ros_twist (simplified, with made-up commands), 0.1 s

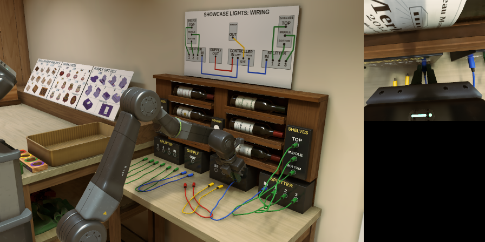R 706 -123 839, 52 0 -85, -1 -100 0, 12. Base. Camera -347 -797 1414, 70 66 -26, 69 -72 1

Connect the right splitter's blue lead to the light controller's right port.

twist: {linear: {x: 0.001, y: 0.001, z: -0.005}, angular: {x: 0.00, y: 0.00, z: 0.00}}
gripper: {position: 0.027}
cmd_vel: {linear: {x: 0.000, y: 0.000}, angular: {z: 0.00}}
